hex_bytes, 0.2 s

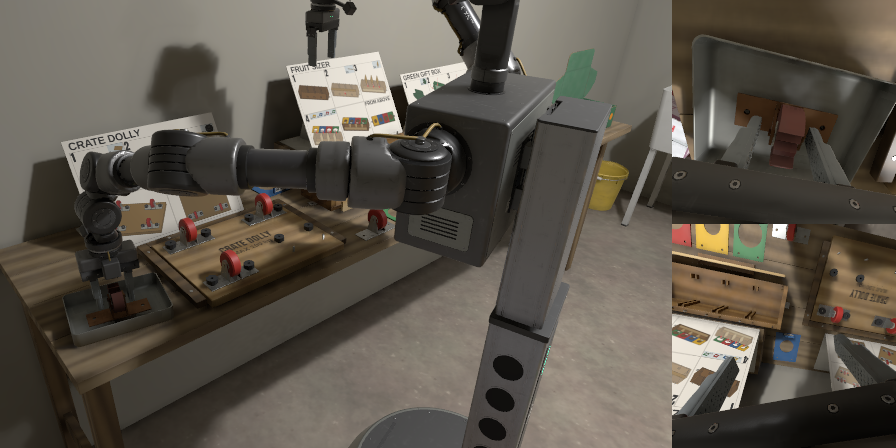R -26 306 1485, 0 100 1, -40 0 -92, 110. L -443 708 925, 0 100 0, 86 0 52, 52. Base. Camera 751, 2 48 88, 100 -4 0

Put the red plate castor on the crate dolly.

92987E9EB7E87B73915D1806804621800800800880800800800
